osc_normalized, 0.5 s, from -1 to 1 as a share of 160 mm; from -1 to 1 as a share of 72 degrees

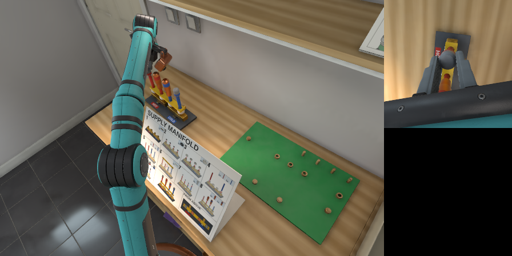R 611 680 202, -10 26 -96, 93 36 0, 25. Base. Camera 269 -177 833, 32 54 -78, 76 -64 -13

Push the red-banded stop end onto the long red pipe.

[0.000, 0.000, 0.000, 0.000, 0.000, 0.000, 0.31, 0.000, 0.000, 0.000]
